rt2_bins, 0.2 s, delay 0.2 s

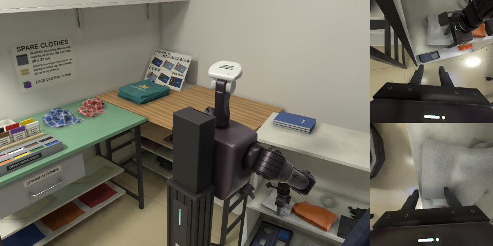R 551 -109 447, 11 2 -99, 97 21 12, 65. L 386 11 573, 54 -16 -82, -12 -99 11, 39. Base. Camera -848 -666 1661, 65 62 -43, 70 -72 2

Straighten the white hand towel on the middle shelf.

0 131 128 128 130 125 128 156 128 128 128 128 128 128 164 128 128 128
